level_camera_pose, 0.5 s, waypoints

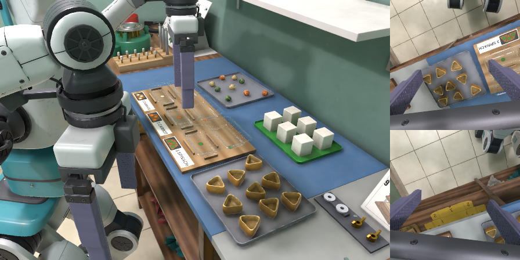R -116 355 323, 0 100 0, 9 0 100, 128. L -30 329 663, 0 99 -11, -17 11 98, 128. Base. Camera 616, -1 55 84, 100 1 0
R471589331500600500509500600128 L493582416500599489483511598128 B500500500

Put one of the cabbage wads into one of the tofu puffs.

L507586431504596471439525575128
